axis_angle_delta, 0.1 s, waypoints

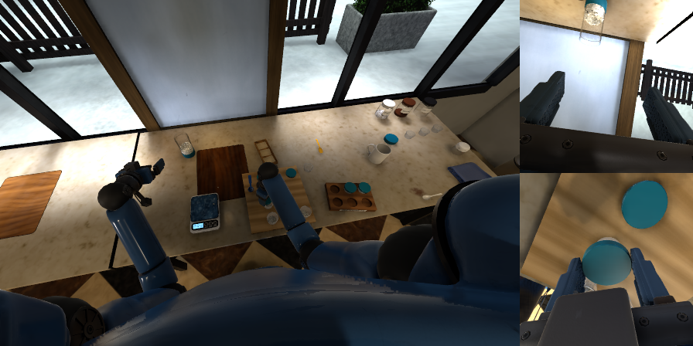R 467 -111 83, 0 0 -100, 71 -71 0, 57. L 576 330 312, 85 0 -53, 0 100 0, 94. Base. Head -10 57. Camera 99 -12 894, 53 -10 -84, -18 -98 0

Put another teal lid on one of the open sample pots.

right position: -0.7 -0.8 -1.2; rotation: -0.24 -0.78 -0.57 0.3; gripper: 4.7
left position: 0.0 0.0 0.0
base: 0.0 0.0 0.0
head: 0.0 -0.9
